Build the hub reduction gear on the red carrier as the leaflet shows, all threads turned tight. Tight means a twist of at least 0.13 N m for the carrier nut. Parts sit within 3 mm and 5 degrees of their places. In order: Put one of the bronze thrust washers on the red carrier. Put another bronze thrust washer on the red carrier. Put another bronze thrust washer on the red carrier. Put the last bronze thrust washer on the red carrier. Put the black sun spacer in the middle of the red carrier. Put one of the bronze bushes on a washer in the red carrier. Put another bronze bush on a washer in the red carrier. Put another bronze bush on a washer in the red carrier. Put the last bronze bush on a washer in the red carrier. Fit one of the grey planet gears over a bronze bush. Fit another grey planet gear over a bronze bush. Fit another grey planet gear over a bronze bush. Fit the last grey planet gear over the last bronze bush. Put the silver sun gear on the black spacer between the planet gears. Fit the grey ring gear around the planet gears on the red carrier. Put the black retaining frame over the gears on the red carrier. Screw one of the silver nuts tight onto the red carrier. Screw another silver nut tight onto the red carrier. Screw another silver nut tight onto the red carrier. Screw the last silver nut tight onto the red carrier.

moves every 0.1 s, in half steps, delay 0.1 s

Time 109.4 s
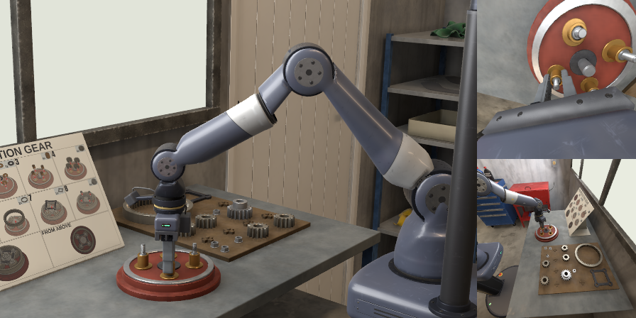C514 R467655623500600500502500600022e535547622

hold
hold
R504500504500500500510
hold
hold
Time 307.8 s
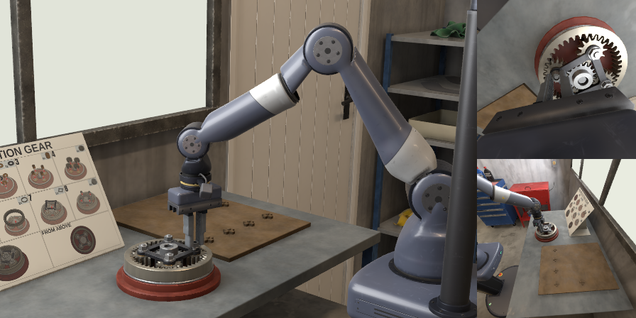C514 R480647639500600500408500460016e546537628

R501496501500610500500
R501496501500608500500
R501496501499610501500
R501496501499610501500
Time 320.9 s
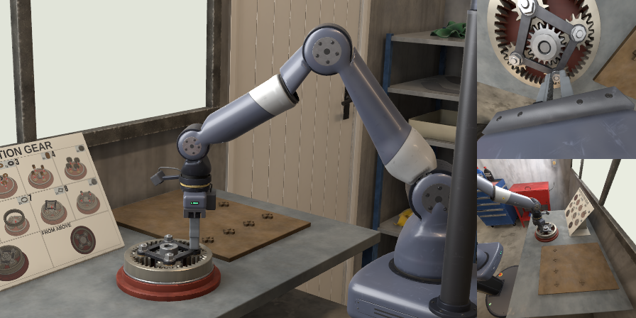C514 R480647639500600501518499598016e545537628

R503498500499616501500
R503498500500614500500
R503498500500614500500
R503498500499616501500
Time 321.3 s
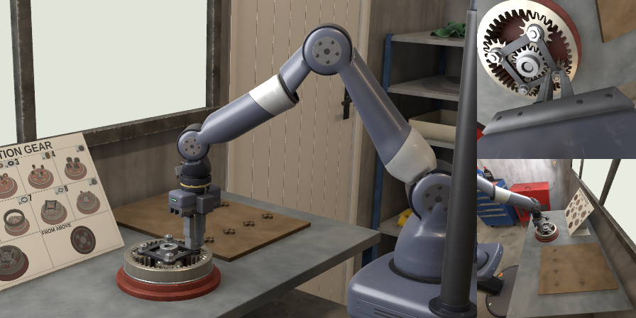C514 R480648639500600501587500549016e545537628

R503498500499614501500
R503498500500614500500
R503498500500612500500
R503498500499614501500
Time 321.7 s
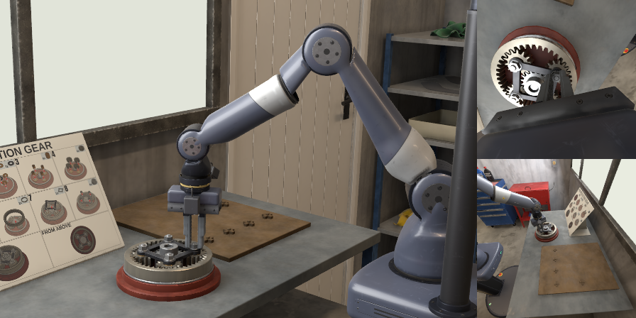C514 R480648639500600501594500466016e545537628

R503498500499616501500
R503498500499614501500
R503498500499616501500
R501498501500608500500
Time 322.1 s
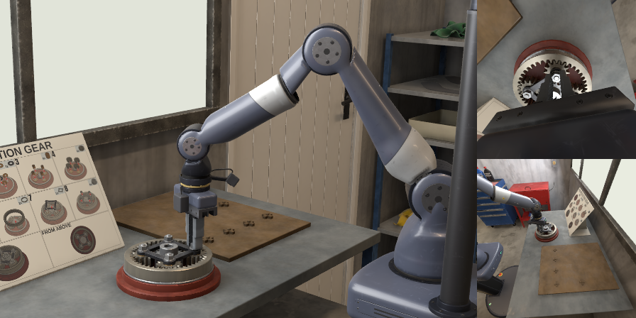C514 R480648639500600500535500406016e545537628

R501498501500568500500
hold
hold
hold
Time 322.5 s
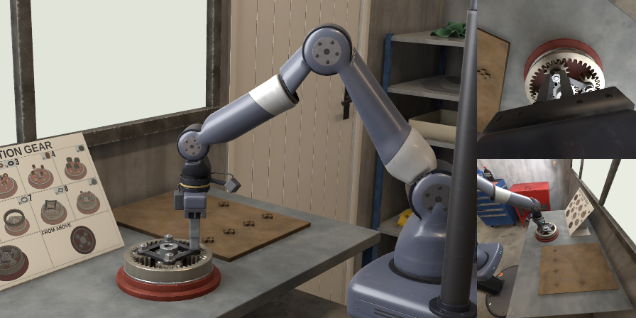C514 R480648639500600500505500400016e545537628

hold
R503498500500490500511
R503498500500476500500
R503498500500458500500
R501498501500438500500
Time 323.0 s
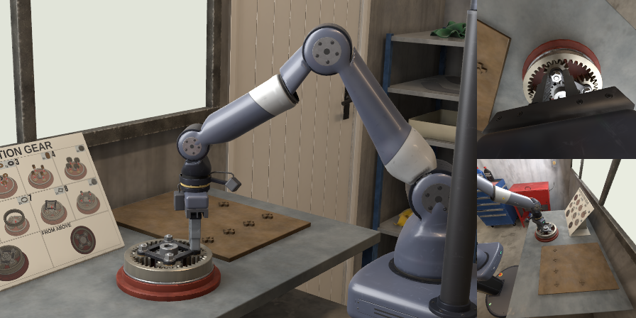C514 R480648639500600500523500403027e545537628

R501498501500412500500
R504500501500394500500
R504500501500386500500
R503498500500384500500
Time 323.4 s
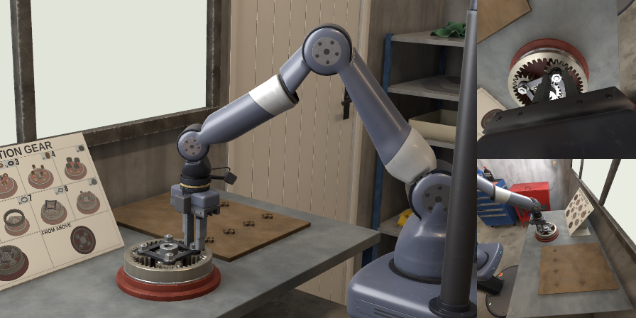C514 R480648639500600501583500445027e545537628

R501498501500382500500
R501498501500384500500
R501498501500384500500
R503498500500384500500
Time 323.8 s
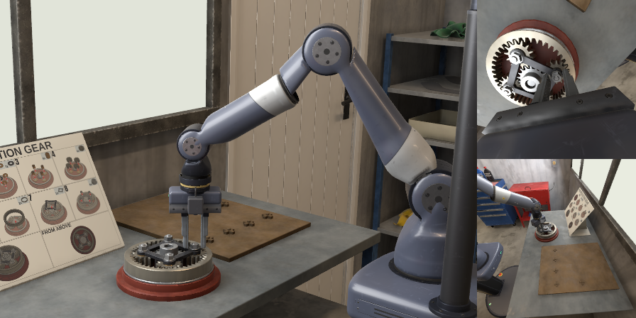C514 R480648639500600501595500530027e545537628

R503498500500384500500
R503498500500384500500
R501498501500382500500
R501498501500384500500
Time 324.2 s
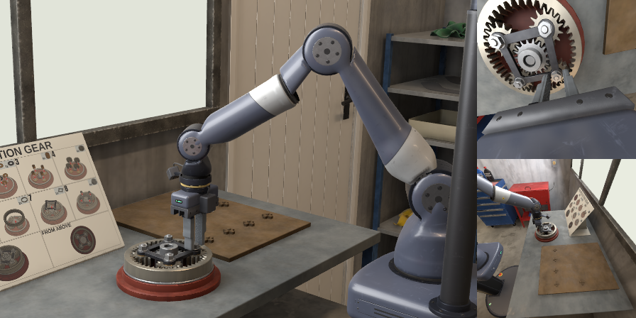C514 R480648639500600500537500593027e545537628

R503500500501384501500
R503500500501382501500
R503498500500384500500
R501498501500382500500
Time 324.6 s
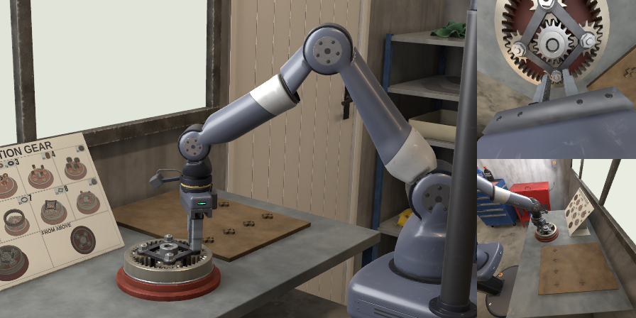C514 R480648639499600500452499588027e546537628

R501498501500382500500
R501498501500384500500
R503498500501384501500
R503498500501382501500
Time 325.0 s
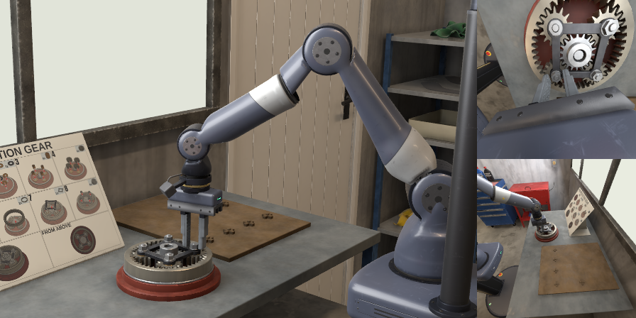C514 R480648639499600500402499518027e546537629

R503498500501382501500
R501500501500390500473
R501498501500432500500
hold
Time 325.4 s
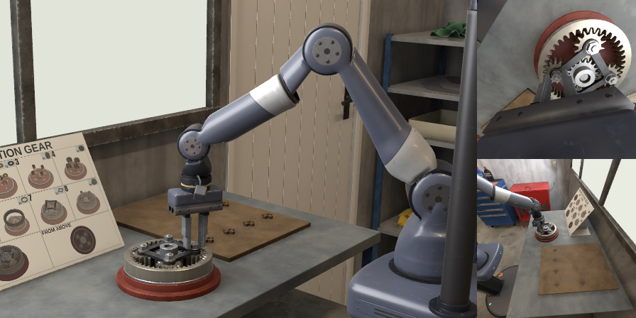C514 R480648639500600500415500447017e545537629

R503498500
R503498500500500500500
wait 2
R503498500500550500500
R503498500500598500500
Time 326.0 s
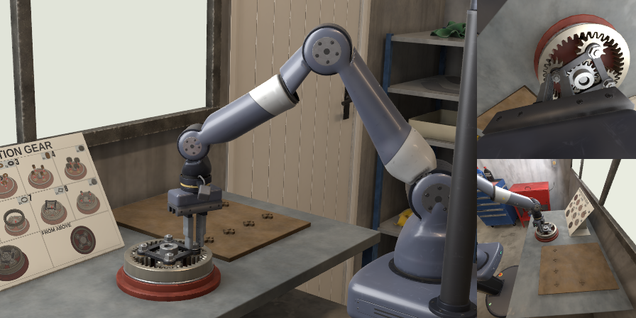C514 R480648639500600500409500460016e545537629

R503498500500614500500
R503498500500616500500
R503498500500614500500
R503498500500614500500
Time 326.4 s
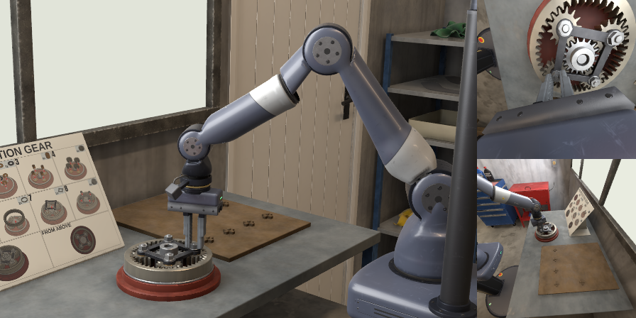C514 R480648639500600501410499544016e546537628

R501498501499614501500
R501498501499616501500
R501498501499614501500
R501498501499614501500
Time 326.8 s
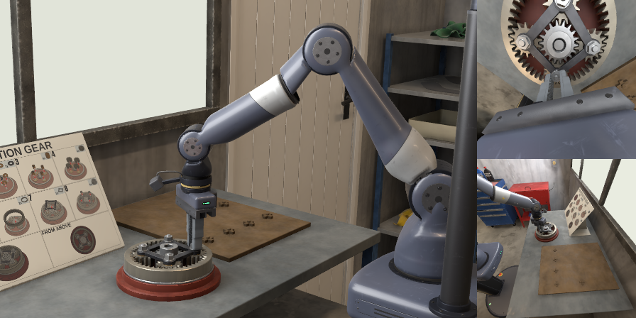C514 R480648639500600501475499597016e545537628

R501498501499614501500
R501498501499616501500
R501498501499616501500
R501498501499614501500
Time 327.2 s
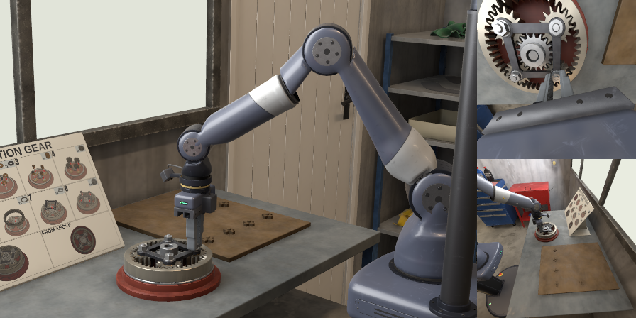C514 R480648639500600501558499581016e545537628

R501498501499614501500
R501498501499614501500
R501498501499614501500
R501498501499616501500
